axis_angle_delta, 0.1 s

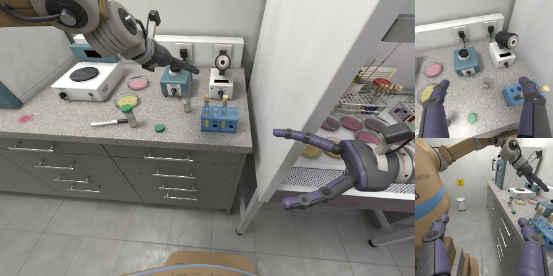R 277 -119 215, 6 98 -19, 100 -7 -2, 126, tips 0 -74 146, 0 74 147. L 585 151 223, 75 -17 -64, -22 -97 0, 126, tips 0 75 146, 0 -74 147. Camera 97 5 480, 65 5 -76, 8 -100 0

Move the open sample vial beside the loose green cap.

right position: 0.0 0.3 -0.2; rotation: -0.58 -0.81 -0.10 0.1; thumb: 0.0 0.5 0.0; index: 0.0 -0.5 0.0
left position: 0.0 0.0 -0.3; thumb: 0.0 -0.4 0.0; index: 0.0 0.5 0.0
